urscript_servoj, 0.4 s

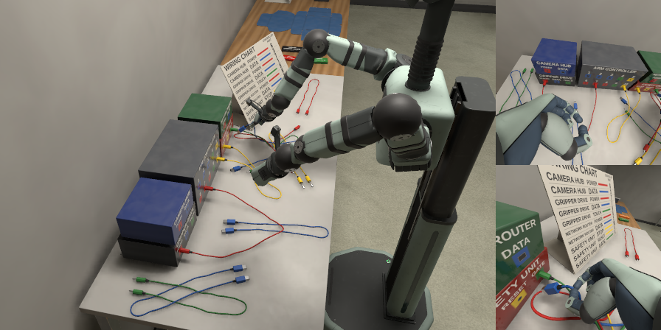R joints 114 -5 15 92 46 3 110, 586 -244 887, 58 9 -81, -9 -98 -17, 0, tips 15 30 91, 16 42 92, 6 38 53, -8 36 47. L joints 165 38 -6 126 1 -16 24, 442 217 1063, -8 -78 -63, -80 -33 50, 1, tips 15 -28 90, 15 -47 92, 5 -36 62, -8 -33 55. Torso joints 762. Base. Camera 292 1127 1867, 17 -74 -65, -98 -21 -1
servoj([1.9839, -0.0786, 0.2545, 1.6003, 0.8075, 0.0554, 1.9154]) # right
rq_move(255) # right
set_thumb([0.015, 0.030, 0.091]) # right
set_index([0.016, 0.042, 0.092]) # right
set_middle([0.006, 0.038, 0.053]) # right
set_ring([-0.008, 0.036, 0.047]) # right
servoj([2.8875, 0.6693, -0.1008, 2.1991, 0.0222, -0.2773, 0.4131]) # left
rq_move(252) # left
set_thumb([0.015, -0.028, 0.090]) # left
set_index([0.015, -0.047, 0.092]) # left
set_middle([0.005, -0.036, 0.062]) # left
set_ring([-0.008, -0.033, 0.055]) # left
set_torso([0.762])
set_base([0.000, 0.000, 0.0000])

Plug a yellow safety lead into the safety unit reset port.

servoj([2.0167, -0.0278, 0.2489, 1.6087, 0.7336, 0.0117, 1.8057]) # right
set_thumb([0.016, 0.038, 0.087]) # right
set_index([0.018, 0.035, 0.087]) # right
set_ring([-0.008, 0.035, 0.048]) # right
servoj([2.6352, 0.6085, 0.0584, 2.3918, -0.0417, 0.2096, 0.3191]) # left
rq_move(255) # left
set_thumb([0.015, -0.034, 0.091]) # left
set_index([0.016, -0.043, 0.092]) # left
set_middle([0.005, -0.036, 0.063]) # left
